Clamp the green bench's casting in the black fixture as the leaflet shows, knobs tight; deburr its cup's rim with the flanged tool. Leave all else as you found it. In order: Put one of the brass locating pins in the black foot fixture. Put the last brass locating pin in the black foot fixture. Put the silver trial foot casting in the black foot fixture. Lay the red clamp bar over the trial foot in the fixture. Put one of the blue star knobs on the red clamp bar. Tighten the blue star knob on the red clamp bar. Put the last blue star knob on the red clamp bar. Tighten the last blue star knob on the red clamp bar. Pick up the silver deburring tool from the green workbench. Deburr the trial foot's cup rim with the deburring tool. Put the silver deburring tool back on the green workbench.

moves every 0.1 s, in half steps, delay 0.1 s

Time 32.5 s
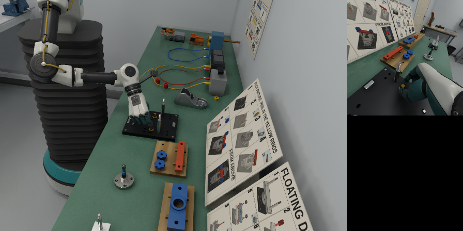C536 R492663454541591499509495401002t516534624i516557625m506545563r490543556l478542551e390617473

hold
hold
hold
R500504500
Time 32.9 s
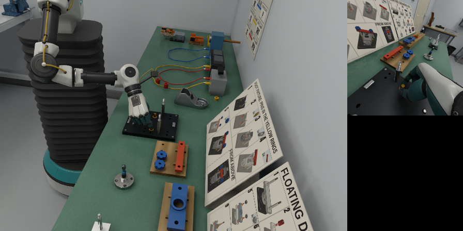C536 R493663454541591499509495401002t516534624i516557625m506545563r490543556l478542551e390618473

R500510500
hold
R501502503
hold
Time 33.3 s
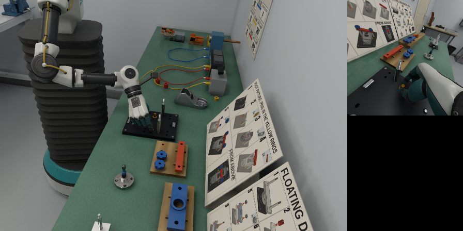C536 R493664454541591499509495401002t516534624i516557625m506545563r490543556l478542551e390618474

hold
Rt501511497i501490497
Rt500504499i500497499
Rt500499500i500501500
Rt500497500i500503500
Rt500495500i500505500
